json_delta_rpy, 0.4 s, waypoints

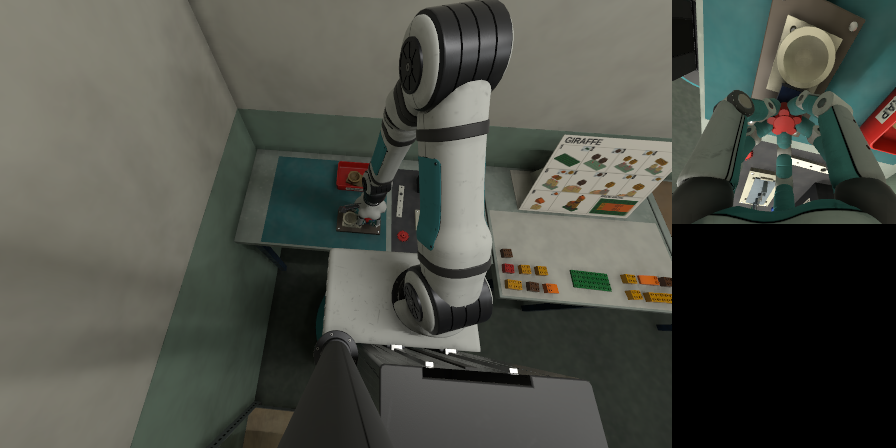R 373 100 840, -1 0 -100, 81 -59 0, 23, tips 0 -19 146, 18 -6 146, 12 16 145, -11 16 145, -18 -6 146. Base. Camera -1 192 1689, 37 2 -93, 7 -100 0

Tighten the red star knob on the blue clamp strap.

{"arm": {"position": {"x": 1.0, "y": -0.1, "z": 1.2}, "rotation": {"roll": 0.0, "pitch": -0.4, "yaw": -49.0}, "grip": 0.05, "thumb": {"thumb_x": 0.0, "thumb_y": 24.1, "thumb_z": -16.5}, "index": {"index_x": -32.2, "index_y": 9.9, "index_z": -24.2}, "middle": {"middle_x": -19.6, "middle_y": -27.0, "middle_z": -24.1}, "ring": {"ring_x": 18.0, "ring_y": -27.0, "ring_z": -23.0}, "little": {"little_x": 33.0, "little_y": 9.0, "little_z": -24.0}}}
